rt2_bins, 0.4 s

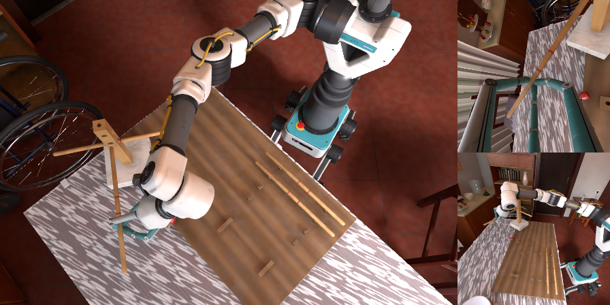R 902 -277 227, 43 -52 -74, -55 50 -67, 5, tips 0 -16 199, 4 4 199, -5 4 198. Base. Camera 875 24 1083, -31 -19 -93, -53 85 0

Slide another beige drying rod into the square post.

0 109 110 128 130 129 128 246 128 128 128 128 128 128 128 128 128 128 128 128
